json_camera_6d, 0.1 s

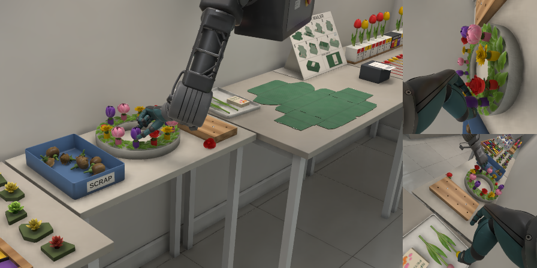R 26 -283 2184, 17 74 65, -59 60 -53, 47, tips 15 4 124, 15 89 125, 7 43 74, -10 40 66. L -213 -2 1818, -74 67 10, 31 47 -83, 15, tips 14 -26 124, 15 -68 125, 7 -45 63, -11 -44 55. Base. Camera 866, 4 -90 -43
{"right": {"position": [0.026, -0.283, 2.184], "rotation": [0.789, 0.299, -0.537, -0.592, 0.604, -0.534], "gripper": 0.047, "thumb": [0.015, 0.004, 0.124], "index": [0.015, 0.089, 0.125], "middle": [0.007, 0.043, 0.074], "ring": [-0.010, 0.040, 0.066]}, "left": {"position": [-0.213, -0.002, 1.818], "rotation": [0.598, 0.580, 0.554, 0.313, 0.467, -0.827], "gripper": 0.015, "thumb": [0.014, -0.026, 0.124], "index": [0.015, -0.068, 0.125], "middle": [0.007, -0.045, 0.063], "ring": [-0.011, -0.044, 0.055]}, "base": [0.000, 0.000, 0.000]}

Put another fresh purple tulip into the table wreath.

{"right": {"position": [0.026, -0.283, 2.184], "rotation": [0.789, 0.298, -0.537, -0.591, 0.604, -0.534], "gripper": 0.047, "thumb": [0.015, 0.004, 0.124], "index": [0.015, 0.090, 0.125], "middle": [0.007, 0.043, 0.074], "ring": [-0.010, 0.040, 0.066]}, "left": {"position": [-0.213, 0.004, 1.818], "rotation": [0.603, 0.579, 0.549, 0.315, 0.460, -0.830], "gripper": 0.000, "thumb": [0.018, -0.043, 0.119], "index": [0.018, -0.050, 0.120], "middle": [0.007, -0.045, 0.063], "ring": [-0.011, -0.044, 0.055]}, "base": [0.000, 0.000, 0.000]}
